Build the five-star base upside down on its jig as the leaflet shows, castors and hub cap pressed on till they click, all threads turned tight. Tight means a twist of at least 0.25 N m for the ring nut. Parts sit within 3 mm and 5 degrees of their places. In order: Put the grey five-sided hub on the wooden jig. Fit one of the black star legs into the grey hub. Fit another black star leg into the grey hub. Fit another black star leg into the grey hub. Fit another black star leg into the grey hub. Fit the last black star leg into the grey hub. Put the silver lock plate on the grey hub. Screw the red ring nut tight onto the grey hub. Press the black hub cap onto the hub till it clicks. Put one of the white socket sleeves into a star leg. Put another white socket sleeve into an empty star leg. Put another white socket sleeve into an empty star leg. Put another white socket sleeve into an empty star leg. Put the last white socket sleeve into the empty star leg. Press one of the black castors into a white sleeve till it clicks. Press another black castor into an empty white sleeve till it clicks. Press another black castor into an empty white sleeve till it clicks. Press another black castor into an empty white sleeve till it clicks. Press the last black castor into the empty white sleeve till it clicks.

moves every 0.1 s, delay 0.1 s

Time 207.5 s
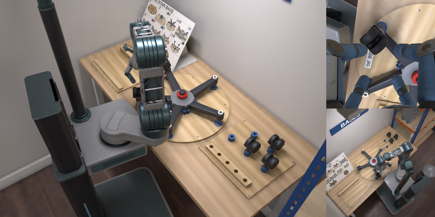C546 R472732516500600501599500510068t500456657i543500657m500543657r456500657e484644448

R562507467499493499500
R562510466499494499500
R562511466500494499500
R561511466500493499500
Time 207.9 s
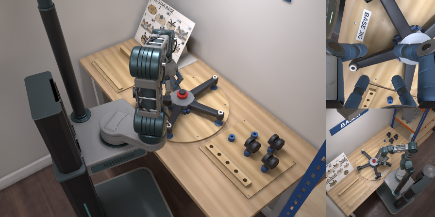C546 R498733502500600500598500521068t500456657i543500657m500543657r456500657e482644436

R561512466499492499500
R562512466499492499500
R562512466499492499500
R562512466500492499500
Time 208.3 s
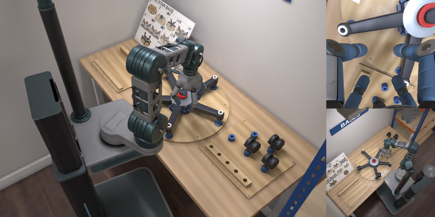C546 R523738488499600500595501532068t500456657i543500657m500544657r456500657e482644435

R562512466500493499500
R562512466500493499500
R562512467499493499500
R562513467499494499500
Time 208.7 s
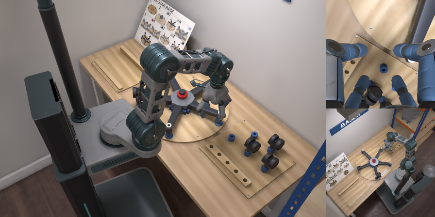C546 R549742474499600501591501542068t500456657i543500657m500544657r456500657e493647439

R562513466500495498500
R560514466500495498500
R554515470499494499500
R547515476499493499500
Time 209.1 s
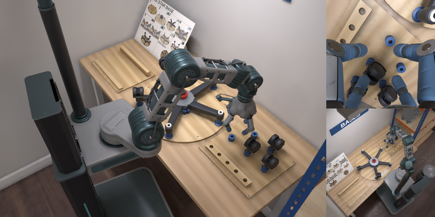C546 R574747459500600501587500550068t500456657i543500657m500544657r456500657e511654439

R533514483500494499500
R520512489500495499500
R509507495
hold
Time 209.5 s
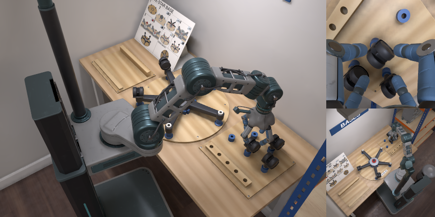C546 R589753451499600500582500557068t500456657i543500657m500544657r456500657e523661439

hold
R500500500
R500502501e500503498
R500509501
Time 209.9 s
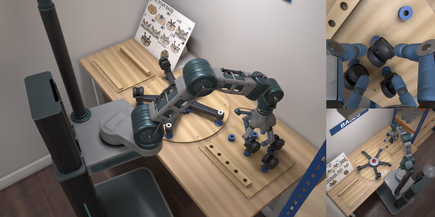C546 R589753451500600500582500558068t500456657i543500657m500544657r456500657e523661439

R499517501500499500500
R499523501
R500525501
R500523500
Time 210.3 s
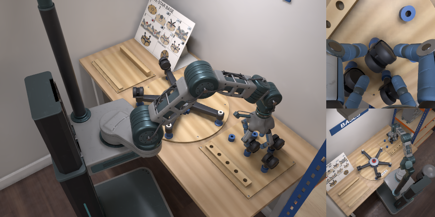C546 R589760452500600500581500558068t500456657i543500657m500544657r456500657e525664439

R500519500
R500511501
hold
hold
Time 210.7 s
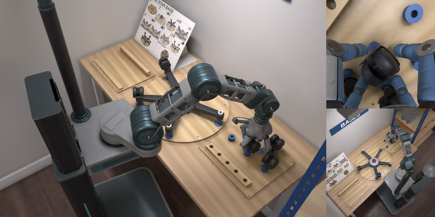C546 R589767452500600500581500558068t500456657i543500657m500544657r456500657e527667439

hold
Rt500505500i496500500m500496500r504500500
hold
Rt500505500i496500500r504500500
Rt500505500i496500501m500496501r504500501
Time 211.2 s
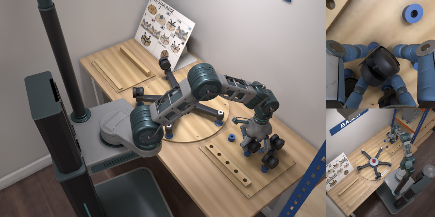C546 R589767452500600500581500558062t500460657i540500657m500541657r459500657e527667439

Rt500505500i496500501r504500501
Rt500501500i496500500m500496500r504500500
R500500500t500499500i494500500m500495500r506500500
Ri494500500m500495500r506500500
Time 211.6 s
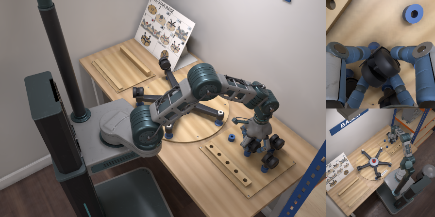C546 R589767452500600500581500558055t500464658i536500658m500537658r463500658e527667439

Ri495500500m500495500r505500500
Ri499500500m500495500r501500500
Rt500502499i498500499m500499499r503500499
Rt500510497i484500494m500486495r516500494
Rt500519492i471500486m500473487r529500486
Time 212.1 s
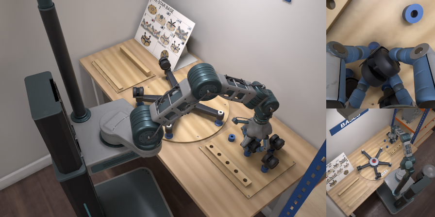C546 R589767452500600500581500558051t500463658i533500658m500532658r467500658e527667439

Rt500524490i463500480m500466482r537500480
R500494500m500469483
R500486500m500473485
R499475502500496500500
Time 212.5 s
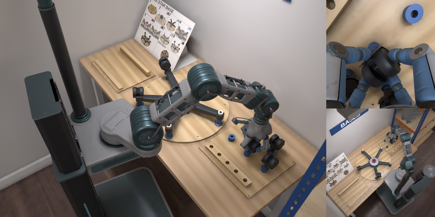C546 R589767452500600500581500558042t500466656i531500657m500527655r469500657e527666439

R498467506500487500500
R494464520499478500500
R488468539499471500500
R483475555500470501500
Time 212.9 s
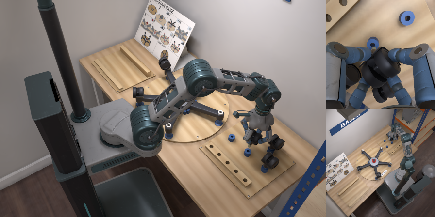C546 R588754455501600500570499571042t500466656i531500657m500527655r469500657e522662440

R481483563500474501500e491497525
R480489565500478500500i464499480m500473486r536499480
R480493565500480500500
R480494566500479500500i463499479r536499480
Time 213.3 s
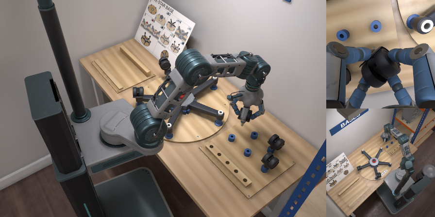C546 R581746480500600500538500593042t500466656i531500657m500527655r469500657e518659450

R480496566500478500500
R480496566500476500500
R480496566500475500500i463499479r536499480
R480497566500477500500i463499479r536499480
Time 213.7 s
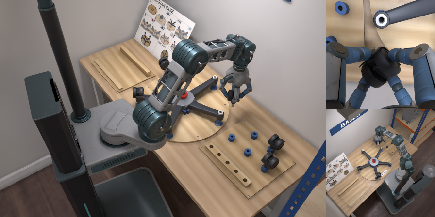C546 R572744508500600500506500600042t500466656i530500657m500527655r469500657e517659465

R480497565500481500500i463499479r536499479
R480497565501483501500i463498479r536498479e501514539
R480498565502482501500i463498479r536498480
R482500560504480501500i463498479r536498480
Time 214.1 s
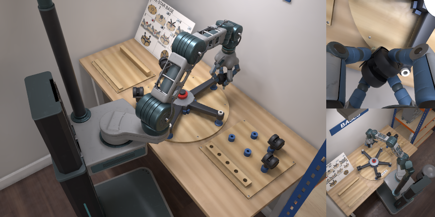C546 R564743536500600500476500597042t500466656i531500657m500527655r469500657e517664482

R484502552507478502500i463498479r536498480
R489504536507480503500i463498479r536498480
R495505518505485503500i463498479m500474487r536498480
R499504507502492501500i463498479r536498480
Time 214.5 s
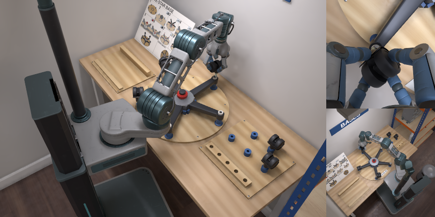C546 R557744558496600506448493585042t500466656i531500657m500527655r469500657e519669495

R500502502501497500500i463498479r536498480
Ri463498479r536498480
Ri463498479r536498480
Ri463498479r536498480
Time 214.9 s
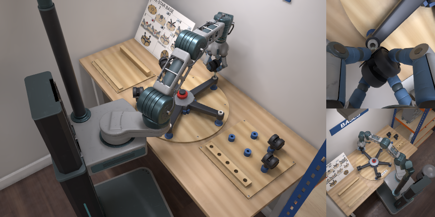C546 R557745560495600508442491581042t500466656i531500657m500527656r469500657e520670496

R501501498i463497479r536497480
R502504497500501501500i463497478r536497479
R502508496i463497478r536497479
R501510498i463497478r536497479
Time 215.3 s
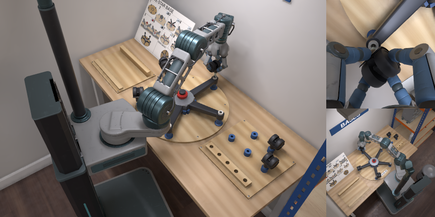C546 R557746559494600508442490581042t500466656i531500657m500527656r469500657e521671496

R500512499i463497478r536497479
R500513500i463497478r536497479
R500513500i463497478r536497479
R500512500i463497478r536497479
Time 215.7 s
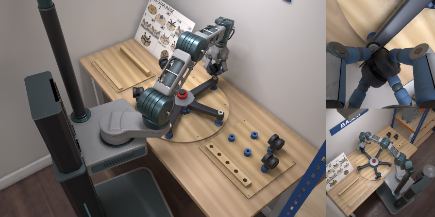C546 R557751559494599508443490581042t500466656i530500657m500527656r469500657e521672496

R500511500i463497479r536497480
R500515500i463497479m501475488r536497480
R500516499i464500481m500470484r535500481
hold
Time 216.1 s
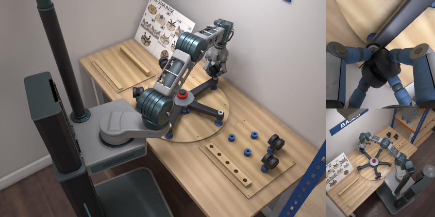C546 R557753559495600508442490581042t500466656i530500657m500527655r469500657e521673496

R501513499
R501507499
R501502498
R501497498
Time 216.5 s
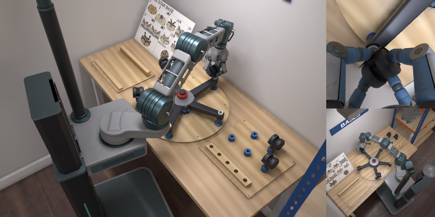C546 R557753559494599509442489581042t500466656i530500657m500527656r469500657e521673496

R501495498
hold
hold
hold
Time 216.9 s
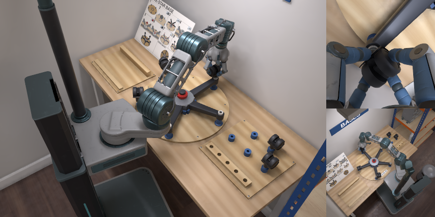C546 R557752558494599508443490581042t500466656i531500658m500527656r469500657e521672496

Rt500512496i481500492m500484493r519500492
Rt500499500i499500500m500500499r499500500
Rt500498500i502500500m500502500r498500500
Rt500496500i504500500m500504500r496500500
Rt500491500i512500499m500514501r489500500
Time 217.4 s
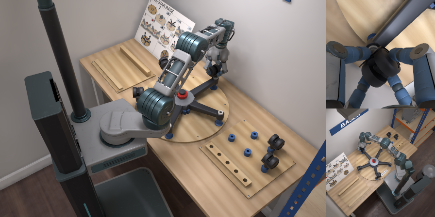C546 R557752558494599508443490581045t500464657i533500658m500528656r467500657e521672495

Ri512500499m500517501
Rt500497501i508500500m500516501
Ri502500500m500511500
R500495500498500498500m500508500
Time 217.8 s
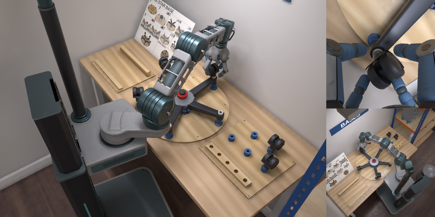C546 R558751558494600508443490581069t500456657i544500657m500543657r457500658e521672496

R500488501494500495500m500499500
R498475501493500494500m500495500e487499510
R498461500
R505459485498500499500
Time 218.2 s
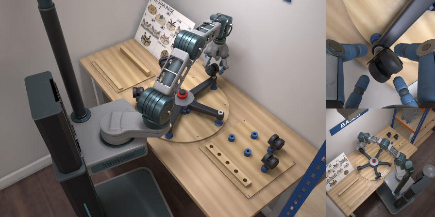C546 R557746559499600502442498582071t500457658i544500658m500547657r456500658e518671498

R513469465m500498500
R519485448
R522498440
R523507438
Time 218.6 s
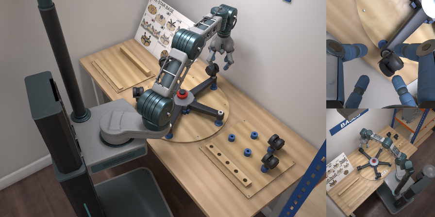C546 R562733546500600500442500582068t500457658i544500658m500544657r456500658e517665489

R523510439
R522509438e503495461
R523509438e503498462
R523509438e504500464
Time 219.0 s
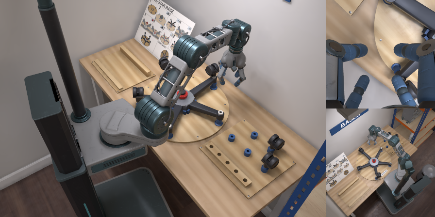C546 R571736520500600500442500582068t500457658i544500658m500544657r456500658e518662472

R523510439
R522510438
R522509438
R523509438
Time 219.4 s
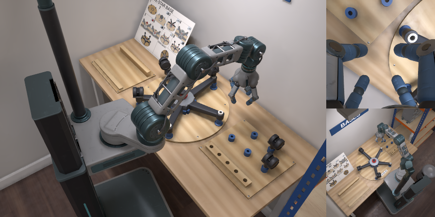C546 R581740494500600500442499582068t500457658i544500658m500544657r456500658e520662457

R523509438
R523509439
R523509439
R523510439e512514473
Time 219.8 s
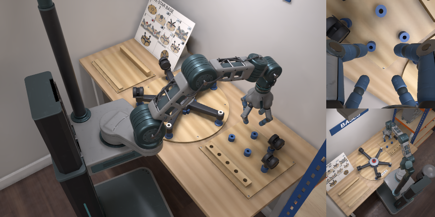C546 R590744468499600501442499581068t500457658i544500658m500544657r456500658e524663445

R523509439
R521510442
R518511451
R513512464
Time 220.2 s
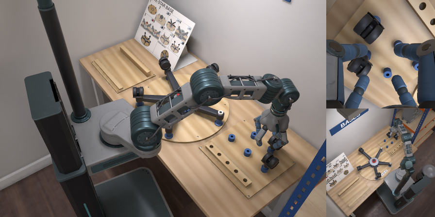C546 R600748442499600501442499582068t500457658i544500658m500544657r456500658e530670434

R508512478
R504509489
hold
hold
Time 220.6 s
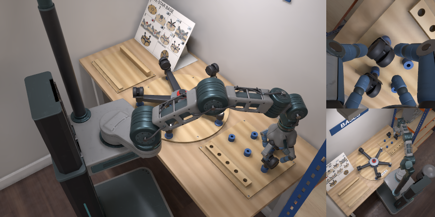C546 R604753431499600501442499582068t500457658i544500658m500544657r456500658e533674429

R500500501
hold
R500505501
R499513501
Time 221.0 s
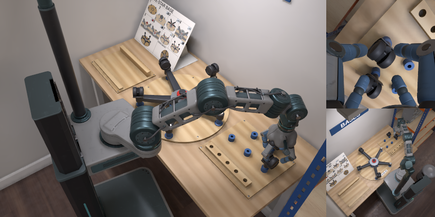C546 R604753431500600500442499582068t500457658i544500658m500544657r456500658e533674430

R499521501
R499524501
R500523501
R500521500
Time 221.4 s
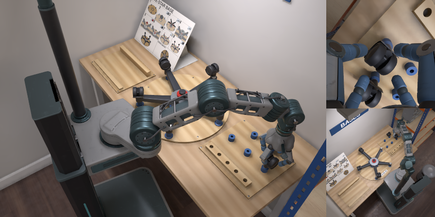C546 R604761431500600500442499582068t500457658i544500658m500544657r456500658e534676430

R500515500
hold
hold
hold
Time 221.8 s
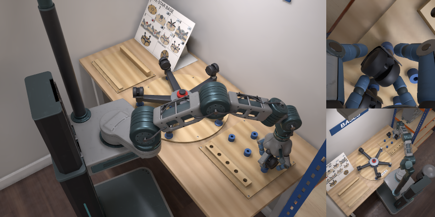C546 R604767431499600500442499582068t500457658i544500658m500544657r456500658e535678430

R500500500
Rt500505500i495500500m500495500r505500500
hold
Rt500505500i495500500r505500500
Rt500505500i495500500m500495500r505500500
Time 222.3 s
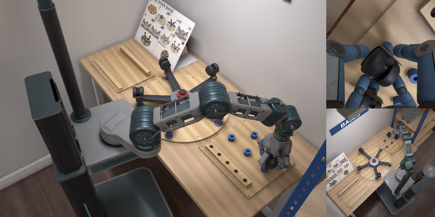C546 R604767431500600500442500582061t500461658i540500658m500540657r459500658e535678430

Rt500505500i495500500r505500500
Rt500505500i495500500m500496500r505500500
Rt500505500i499500500m500496500r505500500
Rt500503500m500496500r505500500
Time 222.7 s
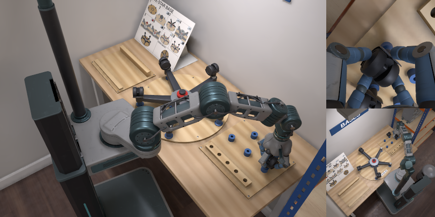C546 R603767431500600500442500582050t500466658i536500658m500536657r465500657e535678430

Rt500500499m500496500r505500500
Rm500501500r505500500
Rm500501500r506500500
Rt500506498i491500497m500492497r508500497
Rt500515495i477500491m500478491r521500490
Rt500522491i465500484m500467484r533500482
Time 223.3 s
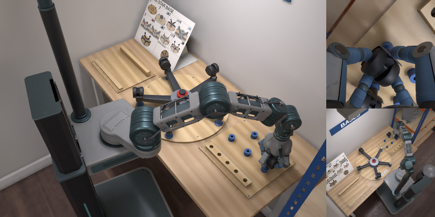C546 R604767431500600500442500582047t500467657i537500658m500533657r469500658e535678430

R500499500t500524489i463500481m500466482r534500481
R500492500t500523489m500466482r531500482
R499482500500499500500r530500483
R498468503500497500500e492490500
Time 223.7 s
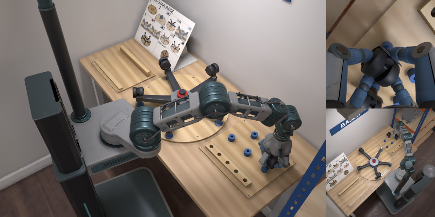C546 R604766431500600501442499582043t500469656i534500657m500531657r473500656e535678430

R494460508499496500500e489486503
R486458522499494500500
R476462537500492500500
R469472547500492501500
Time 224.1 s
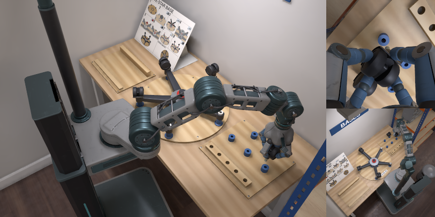C546 R601751435501600500438500578043t500469656i534500657m500531657r473500656e530671431

R467481551500493501500
R466488553500494501500
R465492554500495501500m501466482
R465495554500496501500m501466482
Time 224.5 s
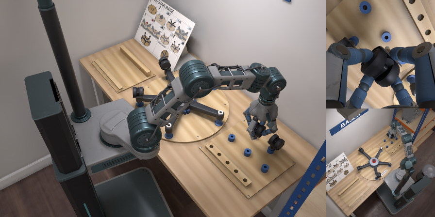C546 R588742456500600500430500571043t500469656i534500657m500531657r473500656e519661438

R465496555501496500500m502466482
R465498554501496500500i464499481m502466482r530499484e482494515
R466500552502495499500i464499481m502466482r530499484
R469503545504494498500i464499481m502466482r530499484
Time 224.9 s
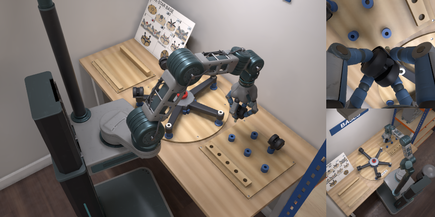C546 R573741479501600500425501567043t500469656i534500657m500531657r473500656e511656446

R475506537506494497500i464499481m502466482r530499484
R483509524506496497500i464499481m502466482r530499484
R491509513504497498500i464499481m502466482r530499484
R496506505i464499481m502466482r530499484
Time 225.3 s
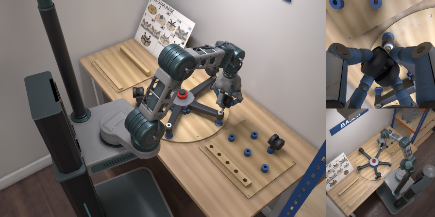C546 R562743495505600506421500561043t500469656i534500657m500531657r473500656e505654449

R499502502i464499481m503466482r530499484
R500500500501500500500i464499481m503466482r529499484
Ri464499481m503466482r529499484
Ri464499481m503466481r529499484
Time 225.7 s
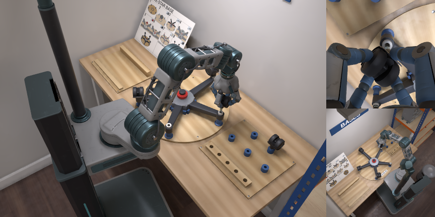C546 R561745497506599508420499560043t500469656i534500657m500531657r473500656e505654449

R500500500i464499481m503466481r529499484
R501504499i464499481m503466481r529499484
R501508498499500500500i463499481m503466481r529499484
R500510499i463499481m503466482r529499485
